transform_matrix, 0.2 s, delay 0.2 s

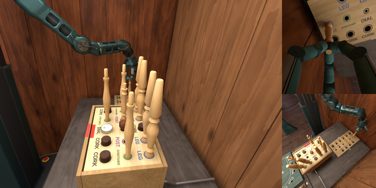R 581 287 188, 0 0 -100, -75 -66 0, 8, tips 0 -12 153, 10 6 154, -11 7 154. Base. Camera 486 -723 557, 16 88 -44, 99 -14 8
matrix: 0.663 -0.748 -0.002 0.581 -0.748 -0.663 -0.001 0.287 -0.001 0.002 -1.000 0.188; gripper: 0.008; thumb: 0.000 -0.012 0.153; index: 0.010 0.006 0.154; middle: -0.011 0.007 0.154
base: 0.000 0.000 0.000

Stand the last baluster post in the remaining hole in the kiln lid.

matrix: 0.663 -0.748 -0.003 0.581 -0.748 -0.663 -0.001 0.285 -0.001 0.003 -1.000 0.200; gripper: 0.009; thumb: 0.000 0.007 0.141; index: -0.014 -0.009 0.135; middle: 0.013 -0.007 0.136
